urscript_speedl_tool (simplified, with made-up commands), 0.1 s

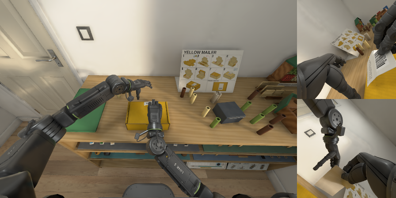R 14 443 353, -1 42 91, -1 -91 42, 0, tips 13 35 104, 19 43 106, 3 45 105, -10 40 102, -23 40 92. L -22 462 453, 24 95 21, -72 32 -62, 81, tips 12 11 103, 18 -89 104, 3 -90 105, -10 -90 102, -24 -88 86. Base. Head 0 49. Camera 624, 0 75 66, 100 0 0

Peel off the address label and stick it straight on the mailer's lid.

right: speedl(in_tool([0.013, -0.042, 0.020, 0.01, -0.12, 0.15]), a=5)
right: rq_move(255)
right: set_thumb([0.000, 0.000, 0.000])
right: set_index([0.000, 0.000, 0.000])
right: set_middle([0.000, 0.000, 0.000])
right: set_ring([0.000, 0.000, 0.000])
right: set_little([0.000, 0.000, 0.000])
left: speedl(in_tool([0.000, 0.000, 0.000, 0.00, 0.00, 0.00]), a=5)
left: rq_move(0)
left: set_thumb([0.000, 0.000, 0.000])
left: set_index([0.000, 0.000, 0.000])
left: set_middle([0.000, 0.000, 0.000])
left: set_ring([0.000, 0.000, 0.000])
left: set_little([0.000, 0.000, 0.000])
set_base([0.000, 0.000, 0.00])
set_head([0.00, 0.00])
